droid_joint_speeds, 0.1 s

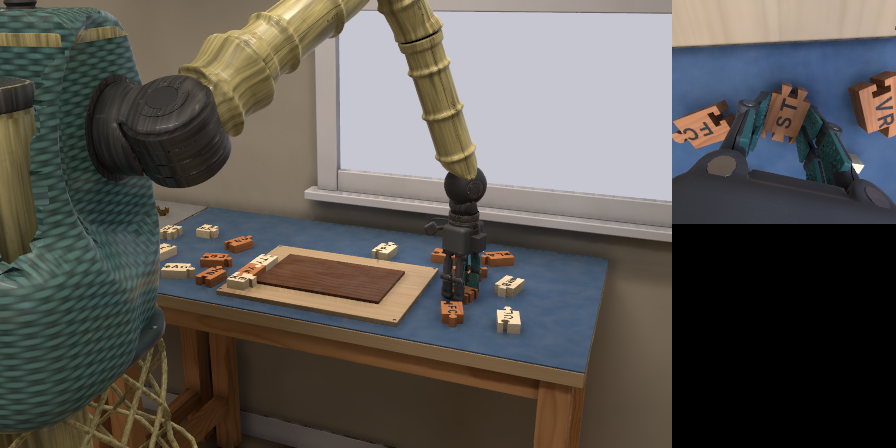R joints 122 19 -22 102 27 -20 62, 631 -558 27, 0 0 -100, 91 -42 0, 44. Torso joints 718. Base. Camera -841 -752 678, 90 29 -33, 30 -95 -1

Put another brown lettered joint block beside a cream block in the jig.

[-0.01, 0.00, 0.00, -0.02, 0.00, -0.01, 0.00, 0.92, 0.000, 0.000, 0.000, 0.00]
